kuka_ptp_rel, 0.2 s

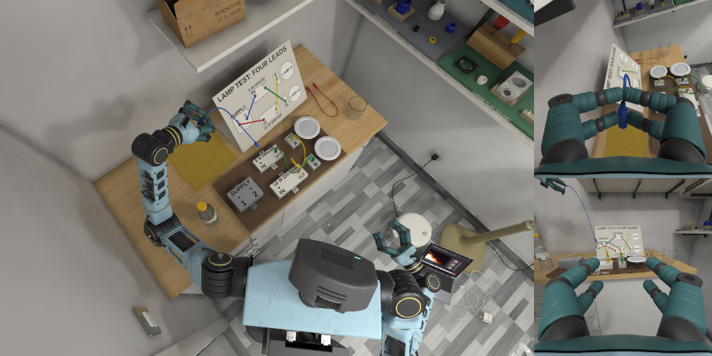R joints -50 8 36 116 134 -71 -15, 294 -299 155, 76 64 11, 65 -76 -2, 60, tips 19 -38 131, 19 38 131, -19 38 131, -19 -37 131. L joints 39 50 16 113 77 -92 66, 515 339 463, 78 -42 -46, -58 -75 -31, 0, tips 19 5 108, 19 -6 108, -19 -12 109, -19 11 109. Torso joints 825. Base. Camera 34 110 1260, 35 3 -94, 10 -100 0

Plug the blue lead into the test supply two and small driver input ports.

R: GRIP(59.9)
L: PTP_REL {A1 9.39, A2 -0.70, A3 -7.92, A4 -0.92, A5 1.49, A6 2.07, A7 -10.60}
L: SET_thumb({thumb_x 0.0, thumb_y 4.3, thumb_z 2.4})
L: SET_index({index_x 0.0, index_y -4.1, index_z 2.2})
L: SET_middle({middle_x 0.0, middle_y -2.8, middle_z 2.2})
L: SET_ring({ring_x 0.0, ring_y 3.2, ring_z 3.2})
